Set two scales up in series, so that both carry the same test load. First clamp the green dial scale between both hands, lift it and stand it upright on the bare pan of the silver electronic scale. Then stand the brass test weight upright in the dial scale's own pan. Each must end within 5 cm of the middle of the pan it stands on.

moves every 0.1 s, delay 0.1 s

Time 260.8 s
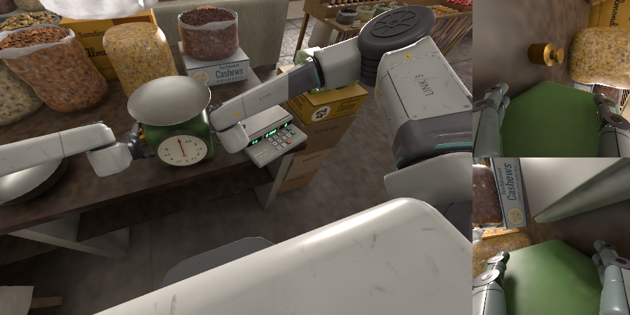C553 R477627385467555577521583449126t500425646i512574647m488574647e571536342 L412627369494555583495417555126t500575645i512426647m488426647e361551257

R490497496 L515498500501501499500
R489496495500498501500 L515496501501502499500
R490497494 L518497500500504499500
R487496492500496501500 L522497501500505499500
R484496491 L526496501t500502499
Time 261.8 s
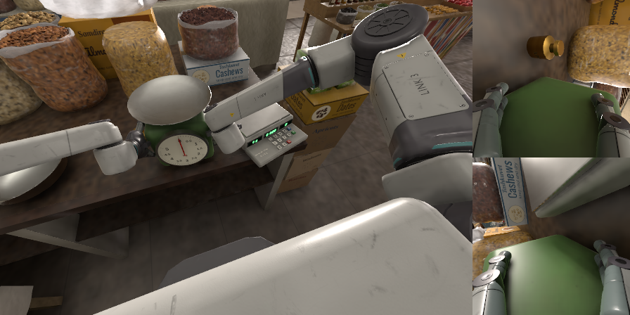C554 R474625384467554578519584450126t500429647i512574647m488578645e569535341 L415626370493554584493416554126t500570647i512426647m488421645e362551258

R482475490t500492497m500493503 L526475501t500509497m500508503e503486507
R482475489t500488496m500489505 L526475499t500513495m500512505
R483476489t500486495m500488505e494489498 L526476499t500515494m500514505
R482479490t500485494m500486506 L525479500t500516493m500515506
Rt500483493m500485506 Lt500518492m500516506
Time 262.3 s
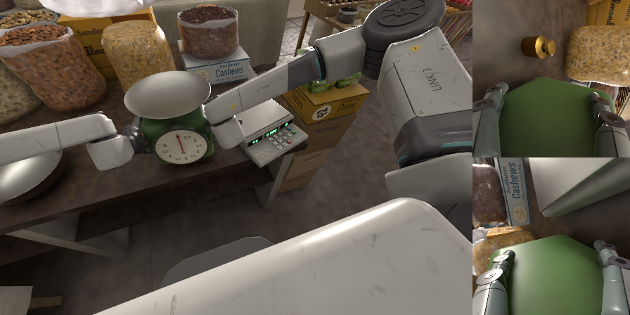C554 R474619383467554577519584449126t500433648i512574647m488581644e570531340 L416620369493555583493416554126t500567648i512426647m488419643e362547256

Rt500483493m500485506 L525490501t500517492m500516506
R482490492t500484492m500485505 Lt500517492m500516506
Rt500484492m500486505 Lt500517492m500516505
Rt500485492m500486504 Lt500516492m500515505
Rm500487504 Lt500516493m500515505
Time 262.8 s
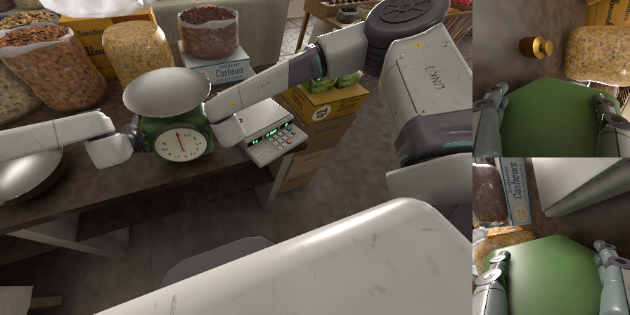C554 R474619384467555577519584449126t500426646i512574647m488575646e570531339 L415619369493555583493417555126t500573646i512426647m488424646e362546256

hold
Rt500487493 Lt500515493
L525489501
R481485490 L525485501t500512493
R482480490 L525480501t500511493
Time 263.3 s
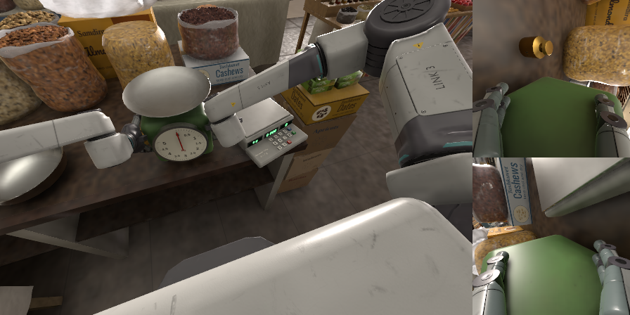C554 R475619384467555577519584449126t500424645i512574647m488573647e570530339 L415619369493555583494417555126t500578645i512426647m488427647e362546256

R482472490t500488494 L525473501
R483467491 L525467500t500510494
R483460491t500489494e499481495 L526460501t500509495m500513504
R485456492m500490503e501478493 L527456501
R490451494501496502500e507477491 L531452505502506499500t500508496
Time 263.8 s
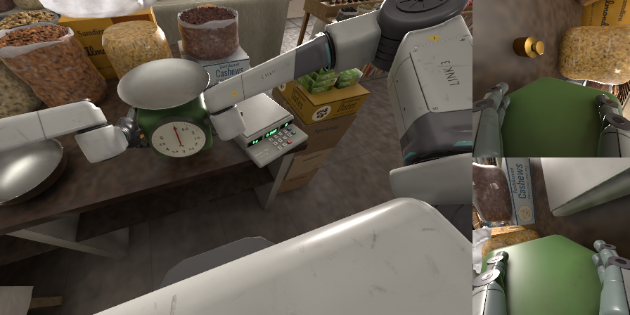C554 R475609384467555577520584449126t500424645i512574647m488574647e574524337 L416609369493555583493417555126t500578644i512426647m488426647e361541254

R498451496501497502500e514481490 L538450508502507499500t500508496
R509454500501498502500e522482488 L548453514502508499500
R519462503501499502500e526487487 L557462518502509499500t500507496m500514504
R526473506501500502500m500489504e529494487 L565473521502510499500t500507497
R528482508501500502500t500489495e528500488 L567482522502510499500e530492540
